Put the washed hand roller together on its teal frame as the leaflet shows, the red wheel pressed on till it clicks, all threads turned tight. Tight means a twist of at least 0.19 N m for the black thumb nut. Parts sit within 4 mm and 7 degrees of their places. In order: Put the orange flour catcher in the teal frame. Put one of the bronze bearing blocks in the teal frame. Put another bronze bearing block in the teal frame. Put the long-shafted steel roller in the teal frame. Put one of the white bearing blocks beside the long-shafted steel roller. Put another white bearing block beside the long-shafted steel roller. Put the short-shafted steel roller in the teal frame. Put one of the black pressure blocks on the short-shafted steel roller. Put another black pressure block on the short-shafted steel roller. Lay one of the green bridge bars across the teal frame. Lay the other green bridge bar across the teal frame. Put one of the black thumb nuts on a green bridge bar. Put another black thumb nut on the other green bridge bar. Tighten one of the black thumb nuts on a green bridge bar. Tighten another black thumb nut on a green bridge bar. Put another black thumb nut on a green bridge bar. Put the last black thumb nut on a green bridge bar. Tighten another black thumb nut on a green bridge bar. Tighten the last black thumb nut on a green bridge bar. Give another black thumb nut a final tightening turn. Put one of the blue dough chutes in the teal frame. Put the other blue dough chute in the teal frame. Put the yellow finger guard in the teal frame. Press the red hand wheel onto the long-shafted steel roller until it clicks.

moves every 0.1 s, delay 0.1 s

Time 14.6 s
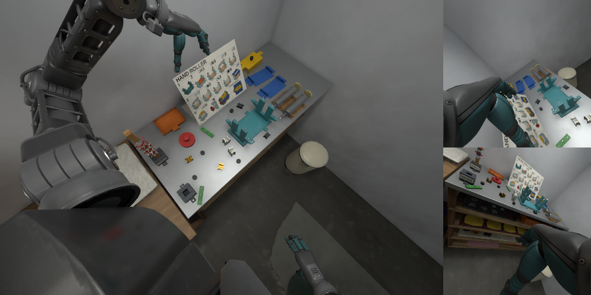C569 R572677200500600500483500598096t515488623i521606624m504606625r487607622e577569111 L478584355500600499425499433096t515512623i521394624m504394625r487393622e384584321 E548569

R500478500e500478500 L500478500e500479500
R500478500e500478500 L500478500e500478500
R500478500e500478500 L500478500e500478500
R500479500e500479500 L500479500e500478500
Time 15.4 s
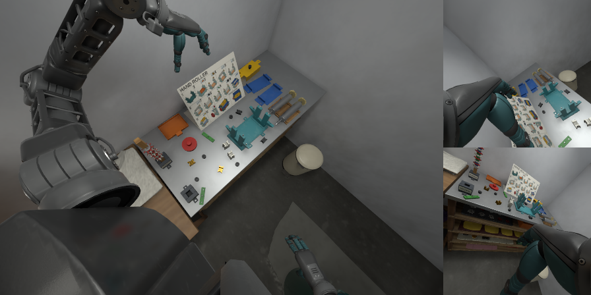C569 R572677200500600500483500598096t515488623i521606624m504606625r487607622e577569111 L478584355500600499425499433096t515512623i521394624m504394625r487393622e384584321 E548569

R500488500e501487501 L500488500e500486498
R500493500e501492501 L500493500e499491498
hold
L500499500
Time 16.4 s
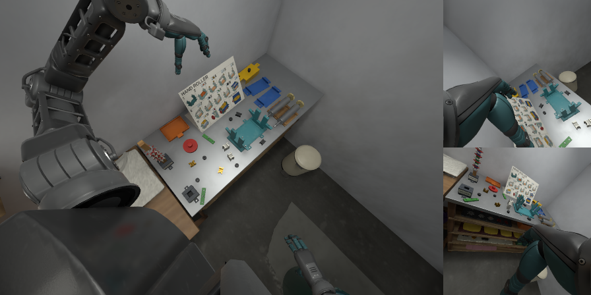C569 R572679200500600500483500598096t515488623i521606624m504606625r487607622e578569112 L478586355500600499425499433096t515512623i521394624m504394625r487393622e384584320 E548569

B502500486
B502500481
B503500476
B504500471
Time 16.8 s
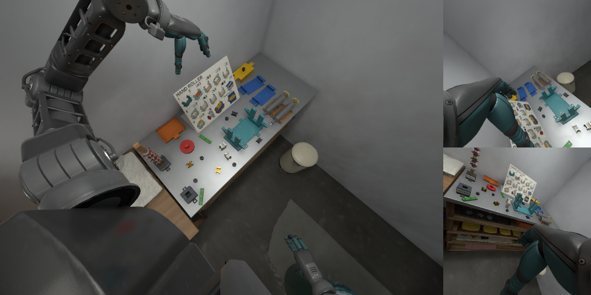C569 R572679200500600500483500598096t515488623i521606624m504606625r487607622e578569112 L478586355500600499425499433096t515512623i521394624m504394625r487393622e384584320 E548569

B505500467
B505501462
B506501458
B507501453
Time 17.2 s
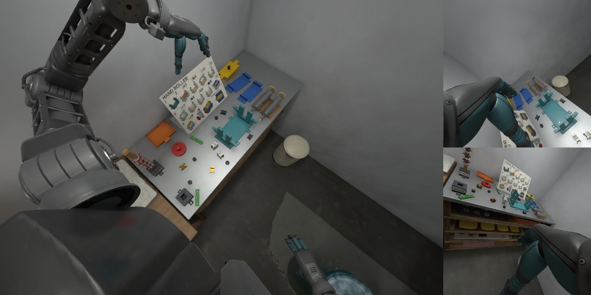C569 R572679200500600500483500598096t515488623i521606624m504606625r487607622e579569113 L478586355500600499425499433096t515512623i521394624m504394625r487393622e382584319 E548569

B509501449
B510502444
B511503441
B512503437
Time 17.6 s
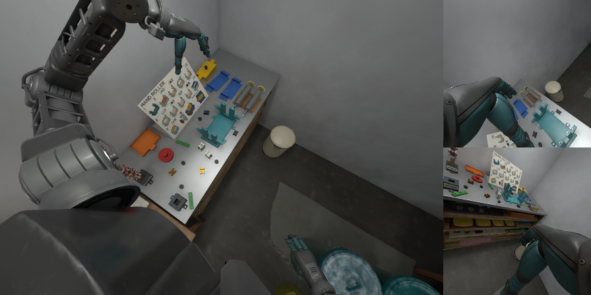C569 R572679200500600500483500598096t515488623i521606624m504606625r487607622e579569113 L478586355500600499425499433096t515512623i521394624m504394625r487393622e381584318 E548569

B513504433
B514506430
B515507427
B516508424
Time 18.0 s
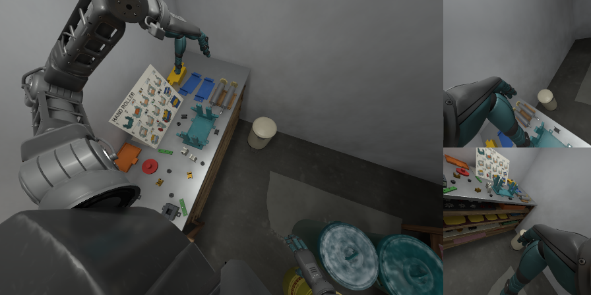C569 R572679200500600500483500598096t515488623i521606624m504606625r487607622e580569114 L478586355499600499425499433096t515512623i521394624m504394625r487393622e381584317 E548569

B517510421
B518511419
B518513417
B517515415
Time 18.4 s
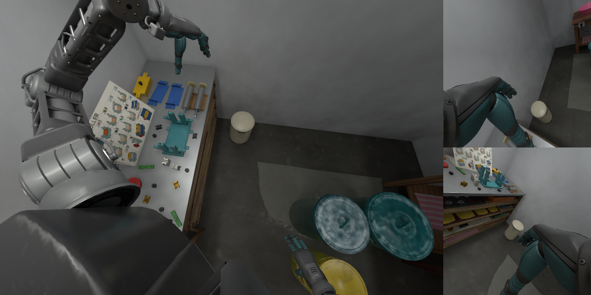C569 R572679200500600500483500598096t515488623i521606624m504606625r487607622e580569114 L478586355499600499425499433096t515512623i521394624m504394625r487393622e381584316 E548569

B517517413
B517518412
B517520411
B516522411
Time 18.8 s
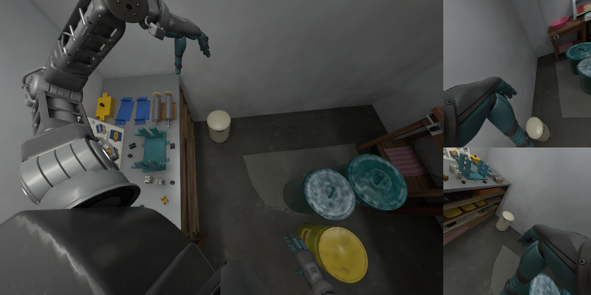C569 R572679200500600500483500598096t515488623i521606624m504606625r487607622e578569112 L478586355499600499425499433096t515512623i521394624m504394625r487393622e384584320 E548569

B514523410
B512524410
B511524410
B510525410
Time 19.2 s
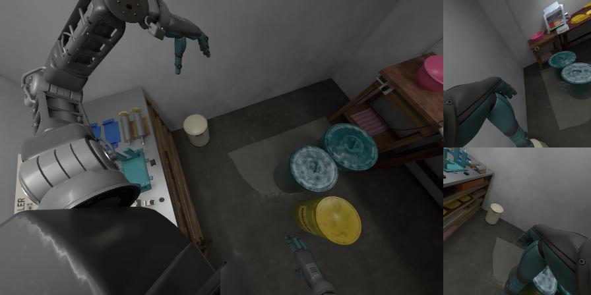C569 R572679200500600500483500598096t515488623i521606624m504606625r487607622e581569114 L478586355499600499425499433096t515512623i521394624m504394625r487393622e381583316 E548569

B507525410
B505525412
B504524413
B503523415
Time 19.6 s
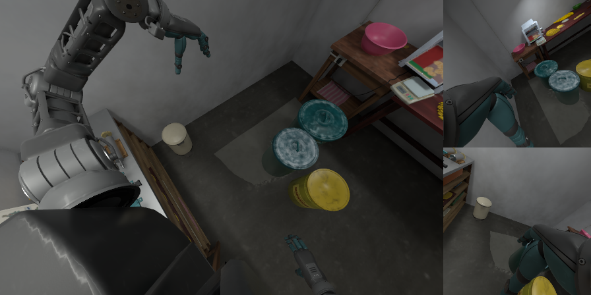C569 R572679200500600500483500598096t515488623i521606624m504606625r487607622e581569114 L478586355499600499425499433096t515512623i521394624m504394625r487393622e381583317 E548569

B501522416
B499521419
B498520421
B497519424
